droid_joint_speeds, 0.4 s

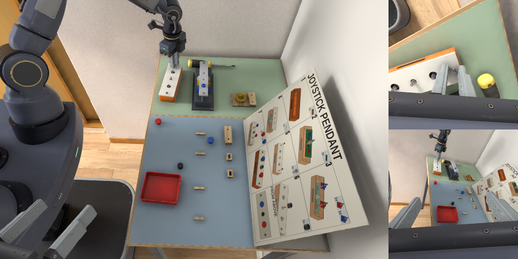R joints 35 -6 1 125 53 80 27, 330 -191 1121, 32 89 -32, 90 -18 40, 110. L joints 44 37 13 85 149 -51 133, 442 492 852, 0 0 -100, 51 86 0, 16. Torso joints 514. Base. Camera 543 -302 1524, -1 57 -82, 100 4 1

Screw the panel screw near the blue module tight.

[0.00, 0.00, 0.00, 0.00, 0.00, 0.00, 0.00, 0.00, 0.01, 0.00, 0.02, 0.00, -0.01, 0.00, -0.07, 1.00, 0.000, 0.000, 0.000, 0.000]
